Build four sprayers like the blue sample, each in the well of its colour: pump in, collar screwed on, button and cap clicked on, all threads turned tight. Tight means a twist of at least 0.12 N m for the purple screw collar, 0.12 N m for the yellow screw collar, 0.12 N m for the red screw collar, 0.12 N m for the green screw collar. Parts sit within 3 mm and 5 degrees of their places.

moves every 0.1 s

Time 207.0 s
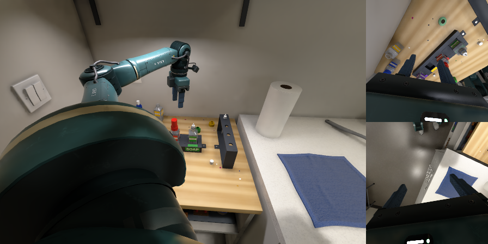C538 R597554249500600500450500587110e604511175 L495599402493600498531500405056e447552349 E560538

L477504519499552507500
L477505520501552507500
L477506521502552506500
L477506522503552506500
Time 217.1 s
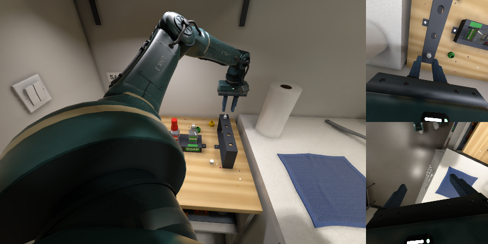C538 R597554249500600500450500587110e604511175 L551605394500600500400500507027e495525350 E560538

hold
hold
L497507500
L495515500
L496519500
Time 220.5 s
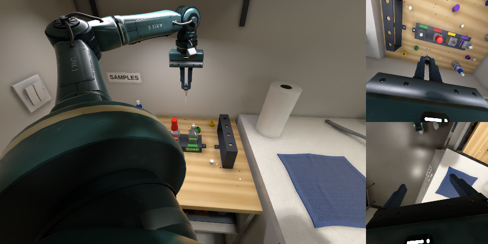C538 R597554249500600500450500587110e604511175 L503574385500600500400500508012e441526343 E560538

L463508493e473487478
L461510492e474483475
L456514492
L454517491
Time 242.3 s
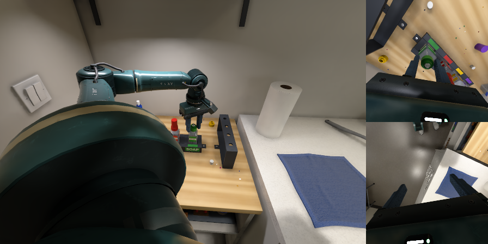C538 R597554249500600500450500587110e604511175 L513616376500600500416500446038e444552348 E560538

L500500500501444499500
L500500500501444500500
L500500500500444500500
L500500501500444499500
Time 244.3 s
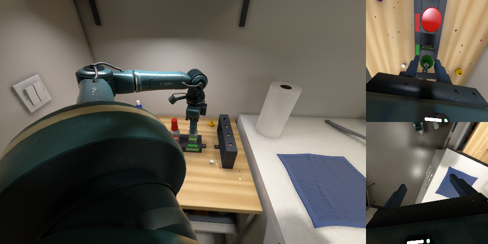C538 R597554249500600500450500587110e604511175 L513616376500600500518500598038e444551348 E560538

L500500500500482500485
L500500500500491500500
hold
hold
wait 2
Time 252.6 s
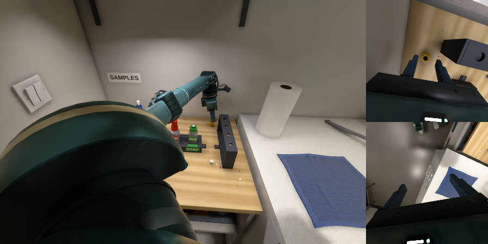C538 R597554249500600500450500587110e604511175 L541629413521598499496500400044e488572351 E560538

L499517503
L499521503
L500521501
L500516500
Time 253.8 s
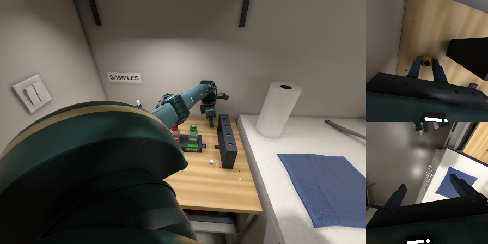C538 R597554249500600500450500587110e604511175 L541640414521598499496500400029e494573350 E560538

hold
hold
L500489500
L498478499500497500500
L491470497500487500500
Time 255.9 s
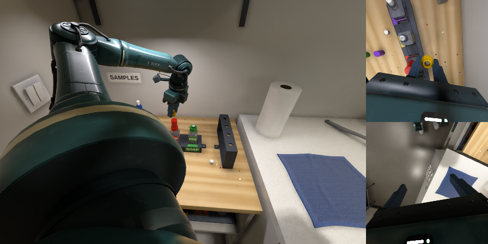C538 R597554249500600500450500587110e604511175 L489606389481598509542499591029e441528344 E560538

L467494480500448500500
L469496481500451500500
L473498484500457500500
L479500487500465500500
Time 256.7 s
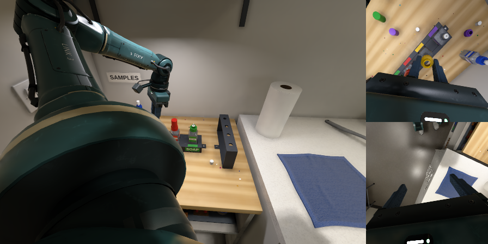C538 R597554249500600500450500587110e604511175 L473605379481598491457500590029e437515336 E560538

L500499500500500500500
hold
hold
hold
L500506499
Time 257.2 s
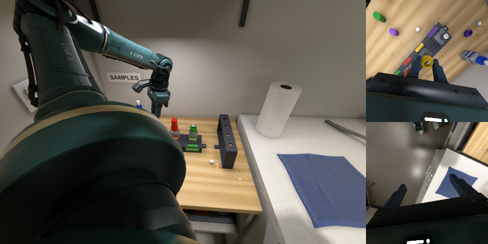C538 R597554249500600500450500587110e604511175 L473605379481598492457499590029e437515336 E560538

L500512498
L500516498
L500516499
L500514500
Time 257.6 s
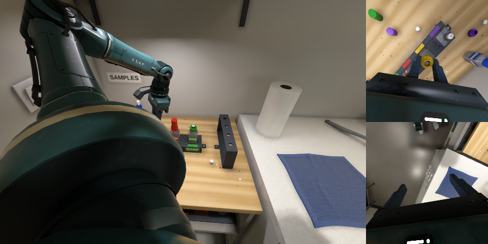C538 R597554249500600500450500587110e604511175 L473612378481598491457500590029e438517338 E560538

L500510500
L500507500
L500504500
hold
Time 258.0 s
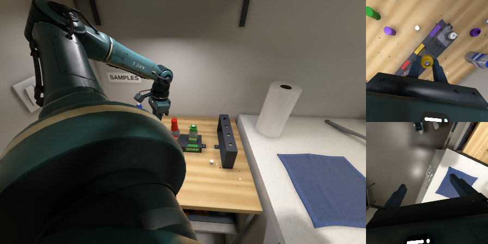C538 R597554249500600500450500587110e604511175 L473614378481598491457500590029e438519339 E560538

hold
hold
hold
L500501500500500500511
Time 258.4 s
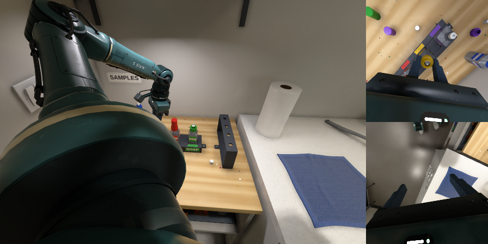C538 R597554249500600500450500587110e604511175 L473614378481598491457500590029e438519339 E560538

hold
hold
hold
hold
L500499500502500496500
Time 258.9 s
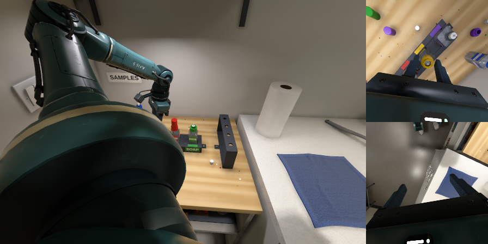C538 R597554249500600500450500587110e604511175 L473614378482598492457500590040e438519339 E560538

L500498500504500491500
L500498500505500488500
L500501500506500487500
L500502500505500491500
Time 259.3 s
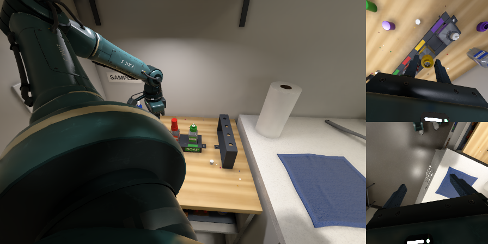C538 R597554249500600500450500587110e604511175 L473614378497600498457500590040e434515334 E560538

L500501500
hold
L500500501500500500485
L500500500
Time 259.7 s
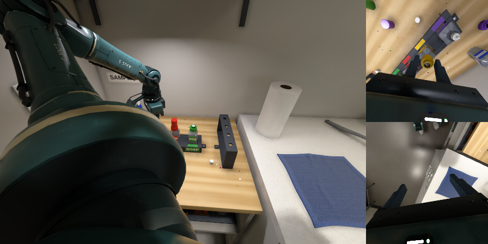C538 R597554249500600500450500587110e604511175 L473614379500600500457500590034e433514333 E560538

hold
hold
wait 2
L500500500499514500500
L500500500499530500500
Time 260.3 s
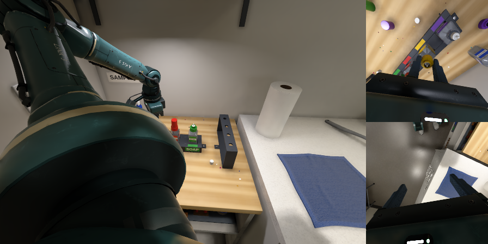C538 R597554249500600500450500587110e604511175 L473614378500600500464500593029e433515333 E560538

L500501500500544500500
L500501500500552500500
L499501500500556501500
L499501500500557501500e493509499
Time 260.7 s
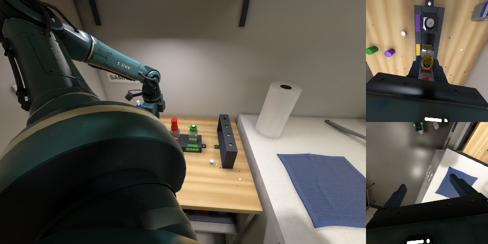C538 R597554249500600500450500587110e604511175 L473614379500600500534500594029e431517332 E560538

L499501500500558501500
L500501500500558501500
L500501499499557501500
L499501499499557501500
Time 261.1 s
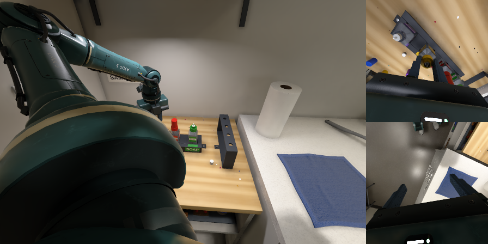C538 R597555249500600500450500587110e604511175 L474614379500600500593500536029e429520332 E560538

L499501500499557501500
L499501500500558501500e495508499
L499501500500558500500
L499501500500557500500
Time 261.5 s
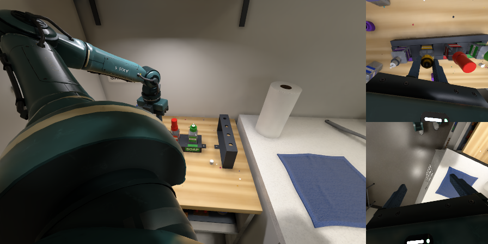C538 R597554249500600500450500587110e604511175 L473614378501600500589499454029e427523331 E560538

L500501500500557501500
L500501500500558501500
L500501500500558501500
L499501500500557501500
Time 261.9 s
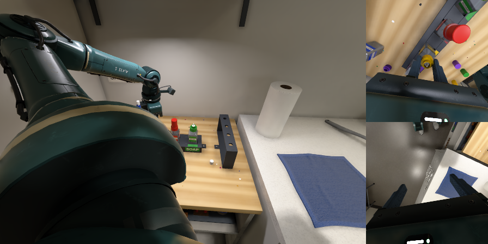C538 R597554249500600500450500587110e604511175 L473614378500600500524500403029e426524331 E560538

L500501500500557501500e497507500
L500501500499557500500
L500501500499558500500
L500501500499558500500
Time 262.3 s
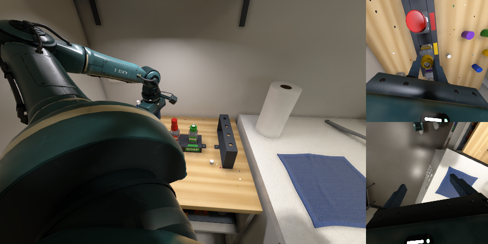C538 R597554249500600500450500587110e604511175 L473615379500600500444500417029e425526331 E560538

L500501499500557501500
L499501499500557501500
L499501499499558500500e497505499
L499501500499556500500
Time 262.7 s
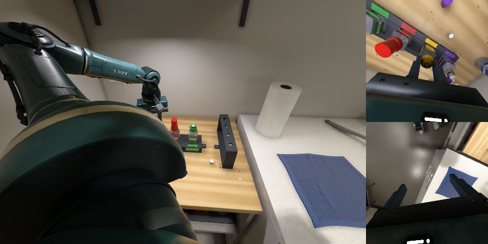C538 R597554249500600500450500587110e604511175 L473615378501600500401501487029e424527331 E560538

L500501500500550501500
L500501500500542501500
L500501500500531501500
L500501500500519500510
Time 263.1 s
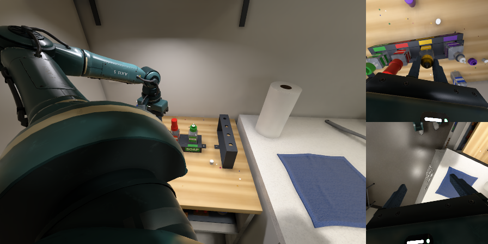C538 R597554249500600500450500587110e604511175 L473615378500600500412500547029e424528331 E560538

L500501500500509500509
hold
hold
L500500501500497500500
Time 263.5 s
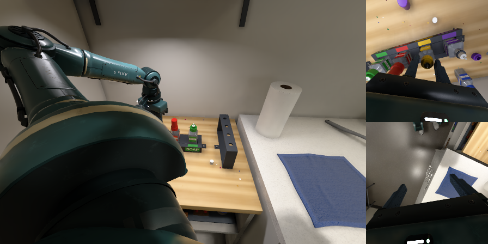C538 R597554249500600500450500587110e604511175 L473615378500600500416500555038e424528331 E560538

L500500500500480500500
L500500500500461500500e500500500
L500500500500449500500
L500500500500444500500
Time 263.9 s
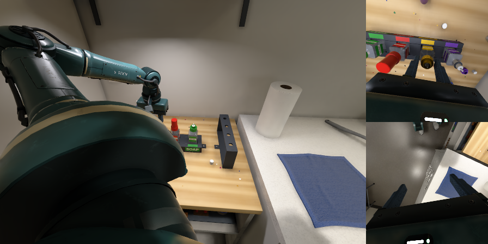C538 R597554249500600500450500587110e604511175 L473615378500600500400500509038e424528331 E560538

L500500500500442500500
L500499501501442500500e501497500
L500499501501442500500
L500500500500442499500
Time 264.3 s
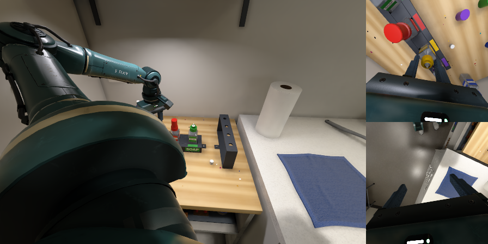C538 R597554249500600500450500587110e604511175 L473615379500600500428500431038e425526331 E560538

L500501500500442499500
L500500500501442500500e501498500
L500500500501442500500
L500500500500442500500
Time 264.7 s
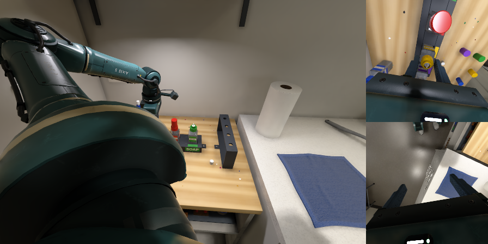C538 R597554249500600500450500587110e604511175 L473615379500600500504500400038e426525331 E560538

L500500500500442499500
L500500500500442500500
L500499500500442500500e501497500
L500500500501442500500
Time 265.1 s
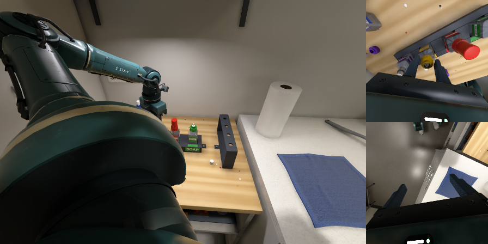C538 R597554249500600500450500587110e604511175 L473615379500600500578500438038e427523332 E560538

L500501500501442500500
L500500500500442500500
L500499500500442499500
L500500500501442499500e502496500
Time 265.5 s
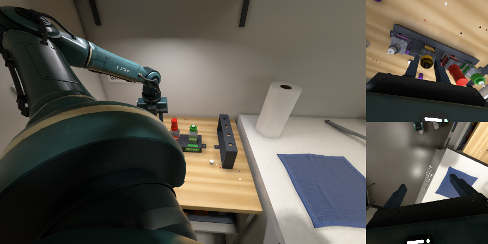C538 R597555249500600500450500587110e604511175 L473615378500600500598500518038e428521332 E560538

L500500500500442500500
L500500500500442500500
L500500500500442500500
L501500500500443500500
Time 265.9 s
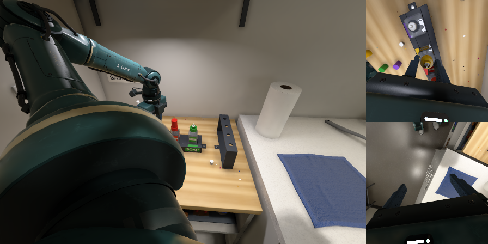C538 R597555249500600500450500587110e604511175 L473615378500600500551500586038e430518332 E560538

L500500500500449500500e503496500
L500500500501457500500
L500499500501469500500
L500499500500481500485
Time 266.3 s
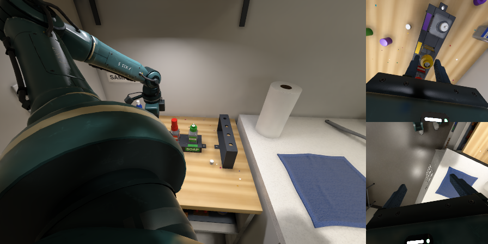C538 R597554249500600500450500587110e604511175 L473615378500600500489500599038e432516333 E560538

L500500500500491499500
hold
L500501500500500500500
hold
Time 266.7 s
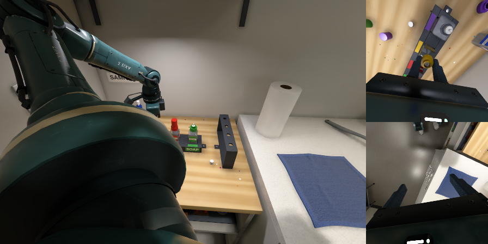C538 R597554249500600500450500587110e604511175 L473615378500600500481500598029e432516333 E560538

hold
hold
L500501500500514500500
L500501500500531500500
